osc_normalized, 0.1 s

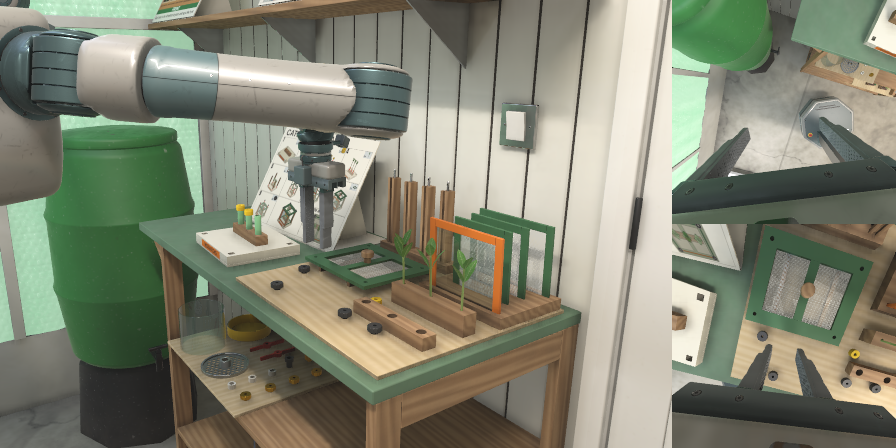R 509 -368 99, 2 0 -100, -30 -95 -1, 44. L 397 419 339, 0 0 -100, 0 -100 0, 128. Base. Camera -484 -1012 456, 83 50 -26, 52 -86 0

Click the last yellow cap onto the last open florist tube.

[-0.050, -0.138, -0.028, -0.001, 0.013, 0.033, 0.32, 0.000, 0.000, 0.000, 0.000, 0.000, 0.000, -1.00, 0.000, 0.000, 0.000]
